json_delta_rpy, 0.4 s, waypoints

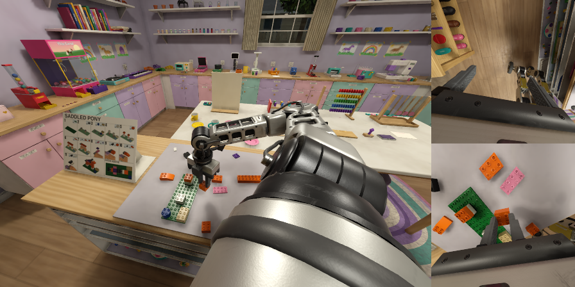R 320 -365 104, 0 0 -100, -100 2 0, 24. L 351 395 377, 0 0 -100, 0 -100 0, 110. Base. Head -58 36. Camera 86 -74 561, 43 -69 -59, -85 -53 0

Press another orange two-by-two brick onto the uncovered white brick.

{"right": {"position": {"x": 54.6, "y": 58.9, "z": 2.2}, "rotation": {"roll": -0.2, "pitch": 0.3, "yaw": 16.8}, "grip": 0.00}, "left": {"position": {"x": 0.1, "y": -0.1, "z": -0.4}}, "head": {"pan": 0.1, "tilt": 0.0}}
